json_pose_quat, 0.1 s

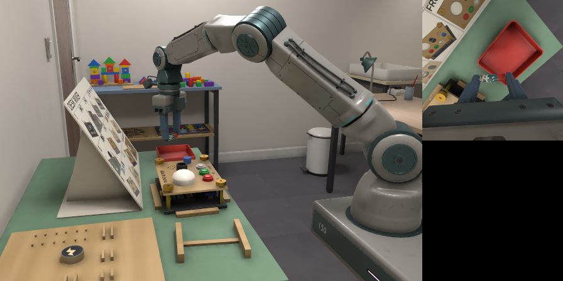R 464 -470 104, -1 0 -100, -71 -71 1, 49. Base. Camera 640 666 423, -25 -93 -29, -97 26 0
{"arm": {"position": [0.464, -0.470, 0.104], "rotation": [0.001, 0.924, -0.383, -0.004], "gripper": 0.049}, "base": [0.000, 0.000, 0.000]}

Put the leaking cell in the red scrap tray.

{"arm": {"position": [0.456, -0.518, 0.086], "rotation": [0.001, 0.904, -0.427, -0.004], "gripper": 0.039}}
